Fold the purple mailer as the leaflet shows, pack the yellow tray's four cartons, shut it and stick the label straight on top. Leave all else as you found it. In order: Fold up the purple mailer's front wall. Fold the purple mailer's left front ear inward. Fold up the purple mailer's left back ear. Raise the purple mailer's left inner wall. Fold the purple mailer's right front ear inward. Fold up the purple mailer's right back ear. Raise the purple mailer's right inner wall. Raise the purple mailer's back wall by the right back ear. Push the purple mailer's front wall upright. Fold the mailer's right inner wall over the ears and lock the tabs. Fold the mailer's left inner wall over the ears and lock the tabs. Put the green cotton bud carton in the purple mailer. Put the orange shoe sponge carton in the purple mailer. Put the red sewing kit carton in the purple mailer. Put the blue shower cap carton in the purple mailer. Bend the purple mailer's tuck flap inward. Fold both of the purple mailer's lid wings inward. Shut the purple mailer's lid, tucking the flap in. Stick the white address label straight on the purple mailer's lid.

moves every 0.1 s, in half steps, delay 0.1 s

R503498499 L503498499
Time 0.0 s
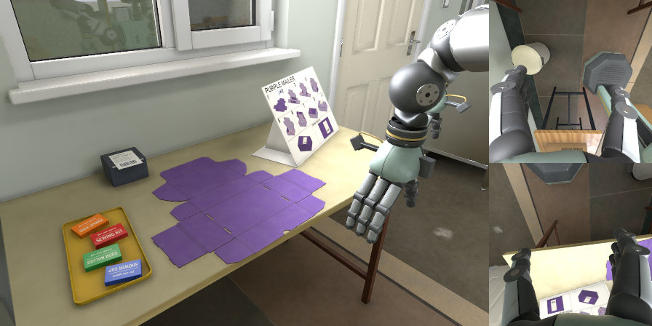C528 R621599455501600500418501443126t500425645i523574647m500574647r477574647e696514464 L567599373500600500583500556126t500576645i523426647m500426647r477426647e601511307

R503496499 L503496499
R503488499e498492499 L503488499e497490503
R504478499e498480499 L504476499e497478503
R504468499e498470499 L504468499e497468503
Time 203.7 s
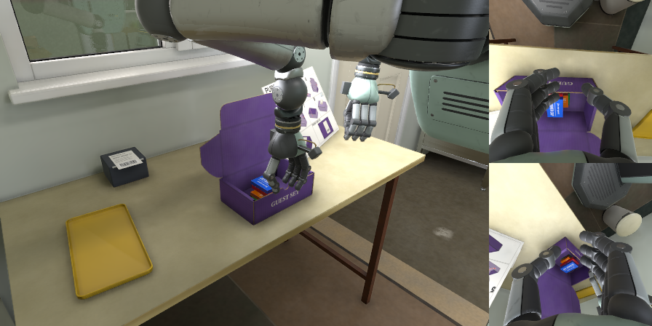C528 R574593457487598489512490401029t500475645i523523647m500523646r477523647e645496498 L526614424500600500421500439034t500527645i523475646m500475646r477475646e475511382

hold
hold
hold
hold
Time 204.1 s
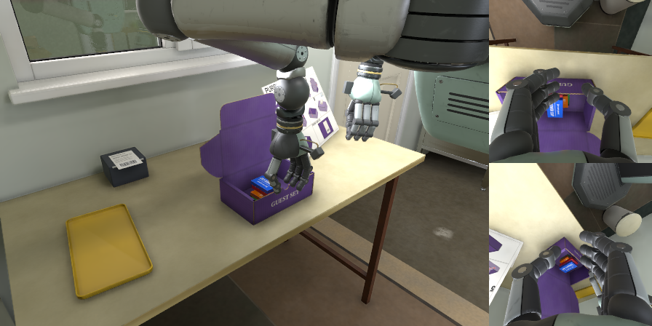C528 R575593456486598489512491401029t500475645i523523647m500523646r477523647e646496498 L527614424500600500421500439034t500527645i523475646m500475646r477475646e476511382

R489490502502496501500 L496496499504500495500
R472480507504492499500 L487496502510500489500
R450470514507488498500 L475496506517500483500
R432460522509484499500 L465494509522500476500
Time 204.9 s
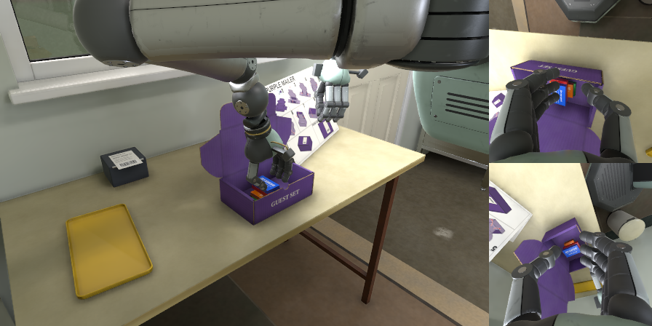C528 R553581464489599496530500405029t500475645i523523647m500523646r477523647e629488494 L516612428525594523425534442034t500527645i523475646m500475646r477475646e466515354

R423452529513480500500e435466468 L463492514525500473500
R423452529511480500500e434472465 L465494515525500473500t500498500i500501500m500501500r500501500
R423456529511482500500 L469502514523500477500t500497499
R423462525513482500500 L474510512520500480500t500490497i500504499m500505499r500505499
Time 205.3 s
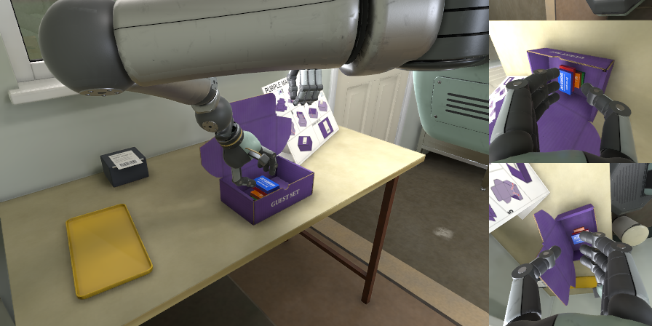C528 R536571471490599503544507411029t500475645i523523647m500523646r477523647e615480487 L508611431542581540435558452034t500526645i523475646m500475646r477475646e465519336

R419472511513480500500 L485522505511500487500t500499500i500502500m500502500r500502500
R418484498511480500500 L495532502504498495500t500494499i500503500m500503500r500503500
R421500490511482500500 L502534501503498499500t500503502i500500501m500499501r500499501
R429512485511484500500 L504530499t500503501
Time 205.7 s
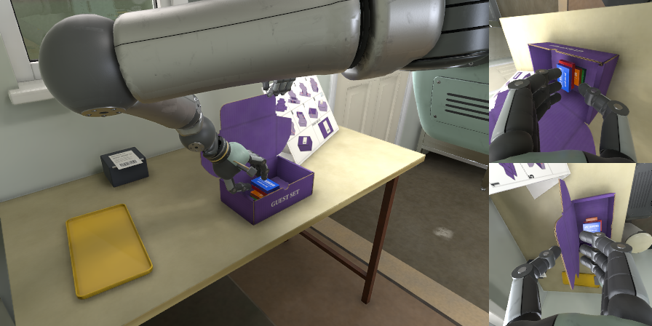C528 R517566472490599510557514419029t500475645i523523647m500523646r477523647e599476476 L504616433548574546440567456025t500521644i523478646m500478646r477478646e466523333

R450526486506490500500 L504522499e500508517
R475538493504494501500 L503518497t500505501
R492536499 Lt500508502
R501528503 Lt500511503
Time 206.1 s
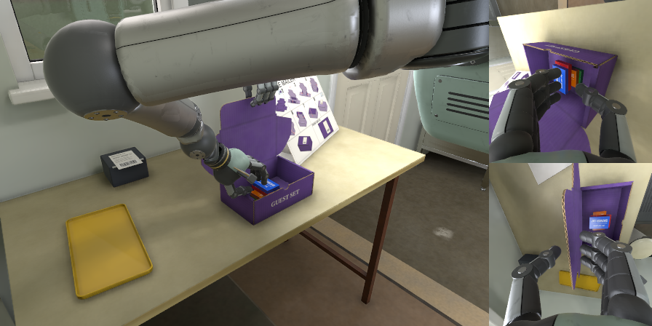C528 R507572470489599513563517424029t500475645i523523647m500523646r477523647e587480468 L504619433548574547440567457021t500516642i523477647m500477647r477477647e466524334

L505512498t500514504
R503502499 Lt500515505
Lt500517505
Lt500519505
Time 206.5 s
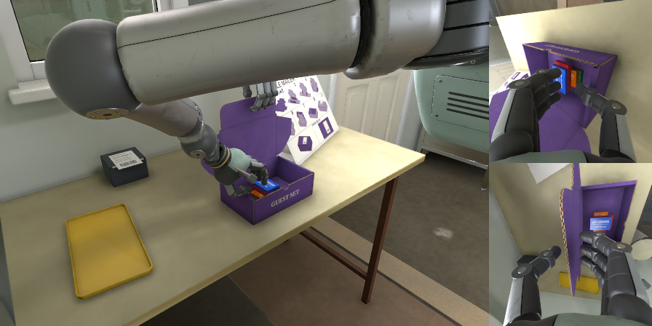C528 R507575470489598513563518424029t500475645i523523647m500523646r477523647e586482469 L504619433548574547439567457022t500517642i523477647m500477647r477477647e466524334

Lt500520505
Rt500502500i500498500m500499500r500499500 Lt500521504
Rt500505500i500495500m500496500r500495500 Lt500522504
Rt500505500i500495500 Lt500523504
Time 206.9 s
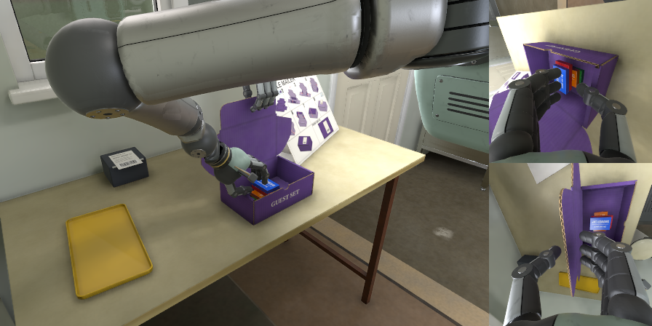C528 R507575470489598513563518424028t500476645i523522647m500522646r477522647e586482469 L505619433548574547439567457024t500519644i523477647m500477647r477477647e466524335

Rt500505500i500495500m500495500r500495500 Lt500523504
Rt500505500i500495500m500495500r500495500 Lt500524504
Rt500505500i500495500m500495500r500495500 Lt500524503
Rt500505500i500495500m500495500r500495500 Lt500524503
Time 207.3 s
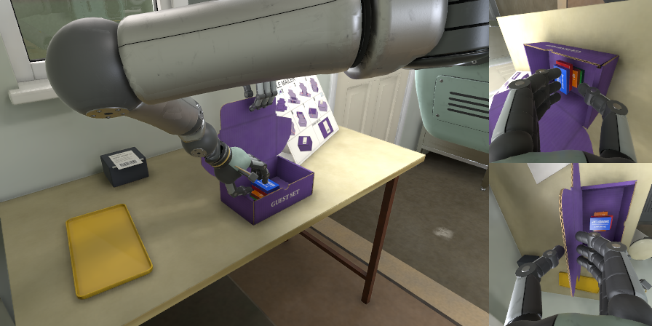C528 R507575470489598513563518424017t500482645i523516647m500517646r477516647e586482469 L505619433548574547439566457027t500521644i523477647m500477647r477477647e466524335

Rt500505500i500495500m500495500r500495500 Lt500524503
Rt500505500i500495500m500495500r500495500 Lt500524503
Rt500505500i500495500m500495500r500495500 Lt500525502
Rt500505500i500494500m500495500r500495500
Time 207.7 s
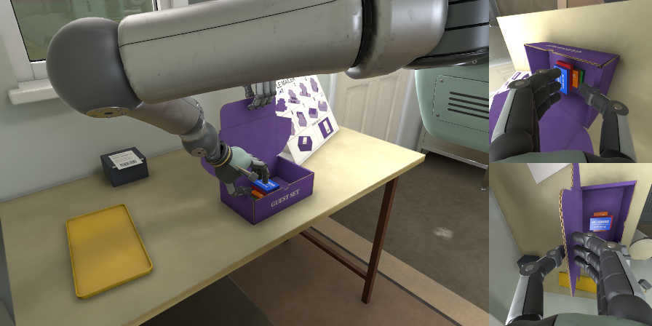C528 R507575470489598513563518424006t500487645i523510647m500511647r477511647e586482469 L505618433548574547439566457028t500523645i523477647m500477647r477477647e466524335

Rt500505500i500494500m500495500r500495500 Lt500525502
Rt500500499i500499500m500495500r500495500 Lt500525502
Rt500505497i500497498m500499499r500498498
Rt500510495i500495497m500497498r500496497
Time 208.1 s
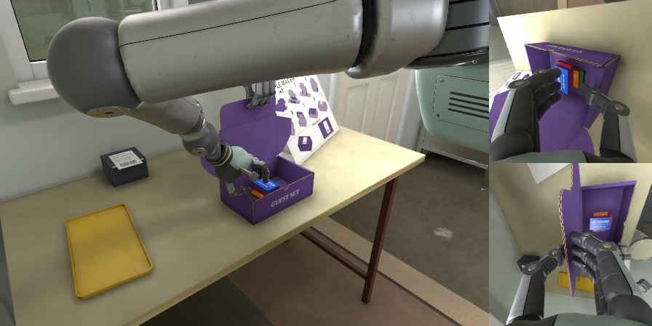C528 R507575470489598513563518424001t500488646i523507648m500507647r477507647e586482469 L505618433548574547439567457029t500524644i523477647m500477647r477477647e466524335

Rt500515493i500494497m500496497r500495497 Lt500525502
hold
R503500499506500502500t500513494i500494497m500495498
R503500497510500508500i500493497
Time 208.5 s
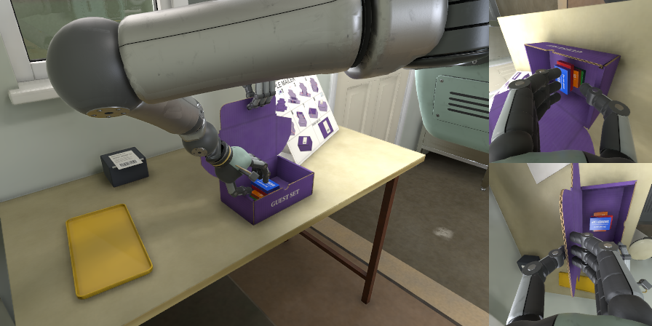C528 R507575470489598514563518424000t500490645i523507647m500507646r477507646e586483469 L505618434548574547439567457029t500524644i523477647m500477647r477477647e466524335

R507500494516500514500
R510502491522500516500
R508502490525500520500e512484502
R508504490528500523500
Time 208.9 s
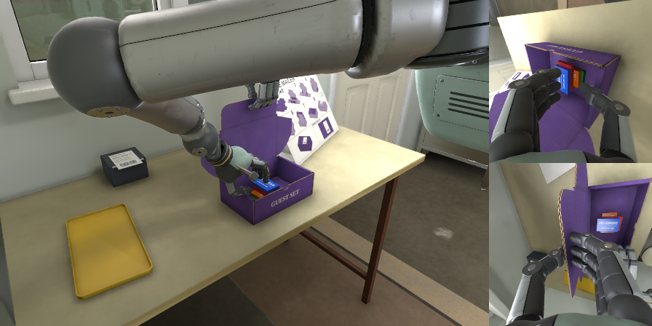C528 R508575468478594527560534428000t500490645i523507647m500507646r477507646e589481471 L505618434548574547439567457030t500525645i523477647m500477647r477477647e466524335

R507506494528500523500
R504508495529500521500
R501516498529500521500
R500522500529500521500
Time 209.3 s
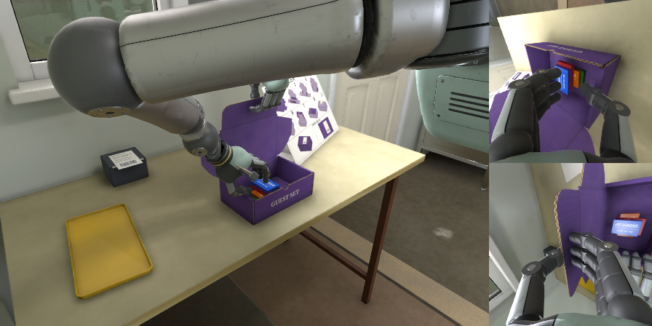C528 R509576467463581545552558437000t500489645i523507646m500507646r477507646e589478469 L505618434548574547439567457030t500525645i523477647m500477647r477477647e466524335

R497534501527500520500i500495498m500496498 Lt500523503
R496550505527500520500t500512495i500496499m500498499r500497499
R490562511522500516500t500505498i500500501m500500501r500500501
R488566517517500512500t500500499i500502501m500502501r500502501e468576495
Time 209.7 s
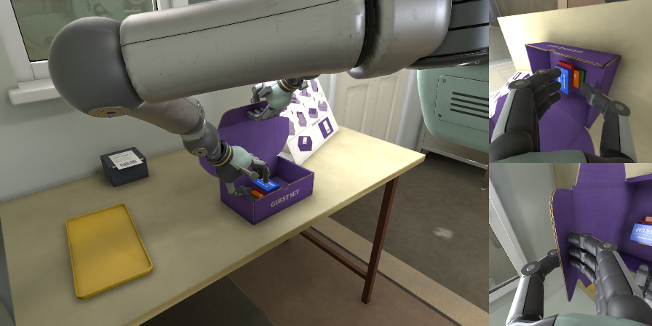C528 R508582468451564560540577451000t500488645i523505645m500505645r477505645e582483464 L505618434548574547439567457030t500525645i523477647m500477647r477477647e466524335

R491556514510500508500t500500499i500502501m500502501r500502501e483564505 Lt500522502
R497538508t500502500i500501500m500501500r500501500e490542503
R505518498t500504499m500501500r500501500e496518501
R510504491t500504499i500505501m500503500r500503500
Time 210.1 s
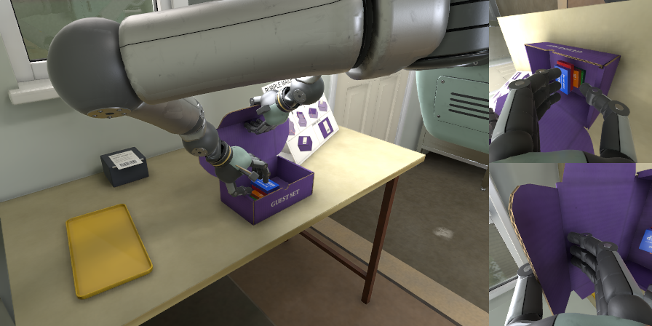C528 R506589470447557563536582456008t500481647i523505646m500507646r477507646e578494464 L505618433548574547439567457029t500524645i523477647m500477647r477477647e466524335

R513496488t500502498i500510501m500507500r500507500
R514490486t500498497i500515500m500510500r500511500
R521478478499500497500t500493498i500517500m500512501r500513501
R527466467497500497500t500491498i500510500m500510501r500512501
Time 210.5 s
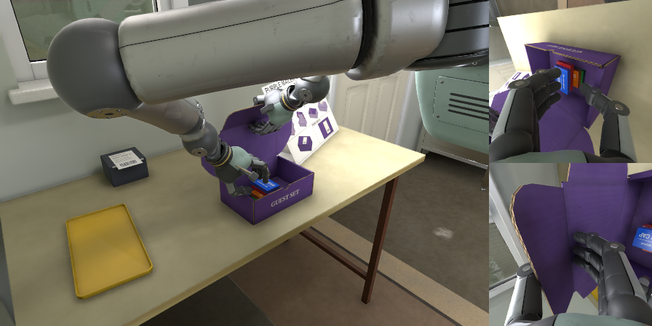C528 R509587467448558563537582455015t500481645i523516646m500514646r477514646e578493463 L505618433548574547439567457029t500524645i523477647m500477647r477477647e466525335

R534454455493500495500m500507501r500507501e501438473
R540446449490500492500r500503500e504404453
R535456457491500490500t500497500e511422464
R525470471493500491500t500499501e515448482
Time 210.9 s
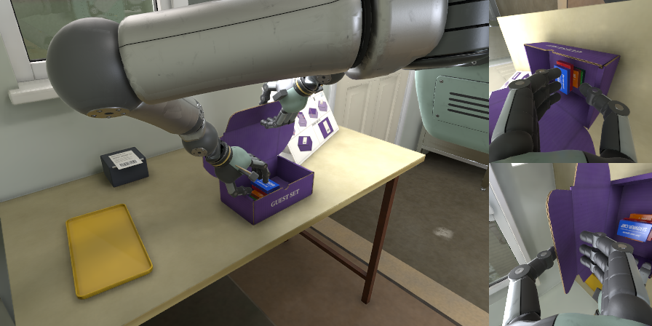C528 R517577457450563559540577451031t500473644i523523646m500522647r477523647e579480458 L505618433548574547439567457029t500524645i523477647m500477647r477477647e466524335

R511486487493502495500e510472491
Rt500502501
R500500500t500503501 Lt500522503
hold
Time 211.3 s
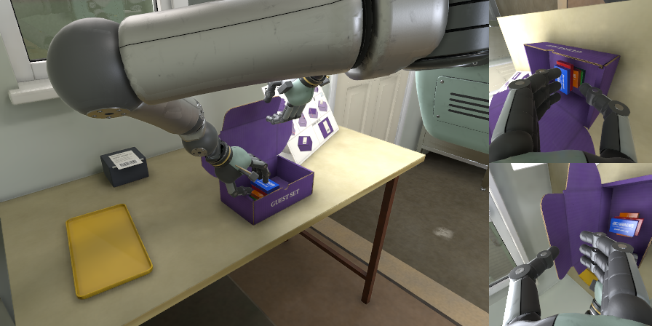C528 R520575455453567557542574448032t500473645i523523646m500523647r477523647e581473455 L505618433548574547439567457029t500524645i523477647m500477647r477477647e466524335

Rt500502500
hold
hold
R499502502
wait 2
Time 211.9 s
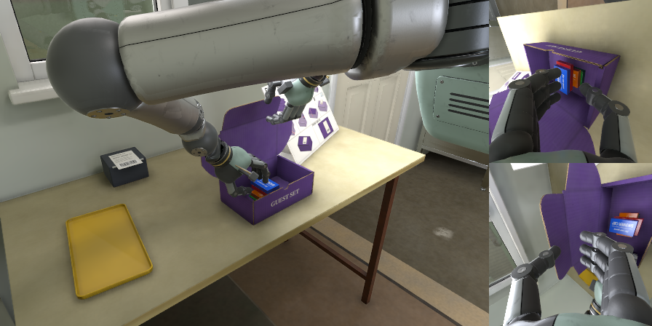C528 R519575455453567557542574448030t500475645i523523646m500523647r477523647e581473455 L505618433548574547439566457029t500524645i523477647m500477647r477477647e466524335

hold
R498488506499500497500m500499500 Lt500521503
R493476512495500496500t500502500i500499500r500498500
R485470524491500495500i500499500r500499499
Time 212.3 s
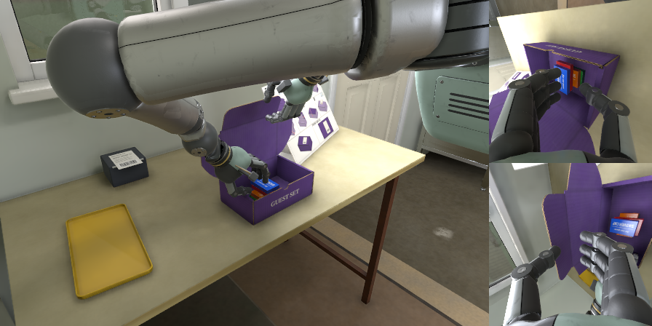C528 R519573455454568557543573448029t500475645i523523646m500522647r477523647e581472455 L505618433548574547439567457029t500524645i523477647m500477647r477477647e466524335

R479470535490500492500t500508498i500497500m500496499r500496499
R474488537490500492500t500502500i500498500m500497500r500497500
R475512533491500495500t500503500i500496500m500497500r500497500
R482528525495500496500t500502500i500499500r500499500 Lt500521502
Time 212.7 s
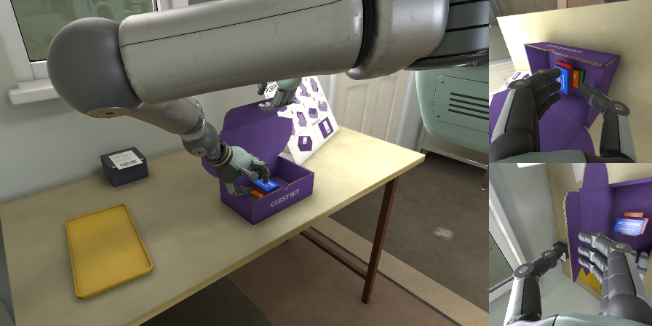C528 R514570462458574552547567443022t500479644i523521646m500519646r477520646e588470462 L505618433548574547439566457029t500524645i523477647m500477647r477477647e466524335

R488534517497500497500t500510497i500495499m500495499r500496499
R493526508t500500501i500499500m500499500r500499500
R498516506498500499500t500504499i500498500m500497499r500498500
R501508503t500496502i500500501m500502501r500501501
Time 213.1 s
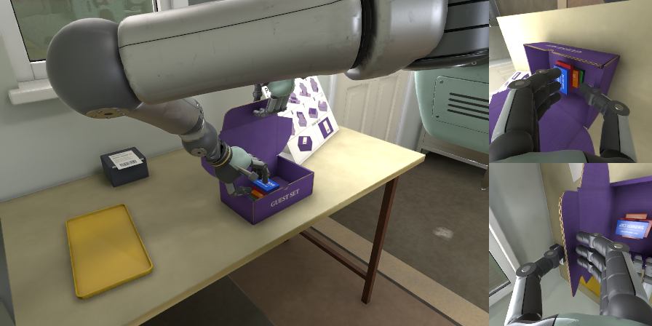C528 R511576465459576550548565441015t500483644i523518646m500517646r477517646e587475465 L505618433548574547439566457029t500523644i523477647m500477647r477477647e466524335

Rt500497501
hold
Rt500501500i500499500m500498500r500499500
Rt500505500i500495500m500494500r500495500
Ri500495500
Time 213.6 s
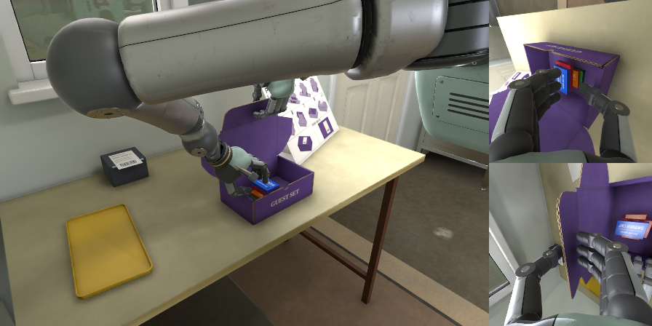C528 R511577465459576550548565441017t500482645i523518647m500517647r477518647e587476465 L505618433548574547439567457029t500524644i523477647m500477647r477477647e466524335

Rt500505500i500495500m500494500r500495500 Lt500522503
Rt500505500i500495500m500494500r500495500
Rt500505500i500495500m500494500r500495500
Rt500505500i500495500m500494499r500495500
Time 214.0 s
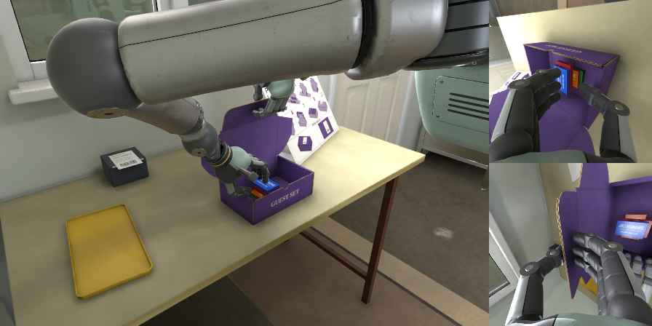C528 R511577465459576550548565441005t500487645i523512647m500510647r477512647e587476465 L505618433548574547439566457029t500524644i523477647m500477647r477477647e466524335

Rt500501500i500495500m500498499r500495500
Rt500499500i500495500r500495500
Rt500506498i500498499m500495499r500498499
Rt500516493i500495497m500491497r500495497
Rt500523488i500491495m500488495r500491495
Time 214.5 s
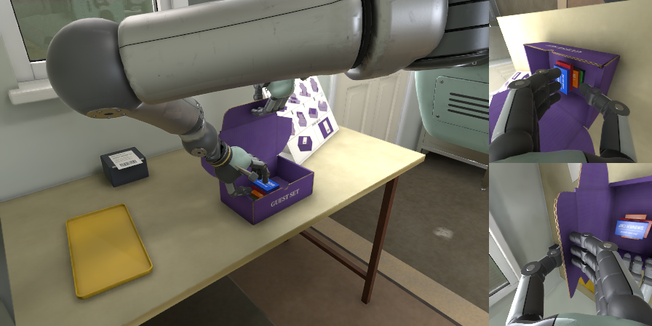C528 R511577465459576550548564441001t500488645i523507647m500507647r477508647e587476465 L505618433548574547439566457029t500524644i523477647m500477647r477477647e466524335

Rt500523487i500489495m500487494r500489495
R500500500505500504500i500489495m500486494
R499500502510500508500t500522488r500489495
R501502503517500512500
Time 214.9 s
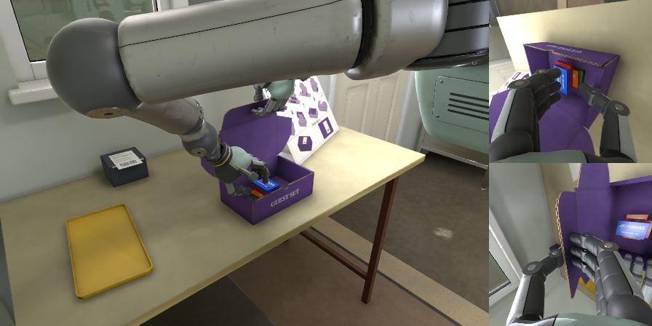C528 R511577465458575551547567442000t500490645i523507646m500507647r477507646e586476465 L505618433548574547439566457029t500524644i523477647m500477647r477477647e466524335

R501508504522500516500e469510469
R495522509521500518500e462526469
R488538515518500515500e465556490
R484558522512500509500e479582518 Lt500522503
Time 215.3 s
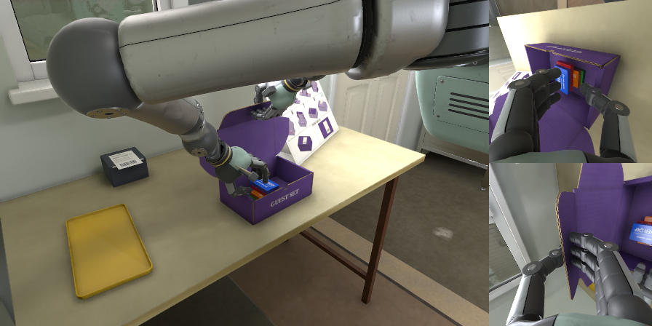C528 R510579467450561561539579453000t500490645i523506646m500506647r477507646e581479459 L505618433547574547439567457029t500524645i523477647m500477647r477477647e466524335

R482576527505500504500e490596533
R483568524e500586534
R490548516t500520490i500489495m500486493r500489495e507564528
R497528508e506536517
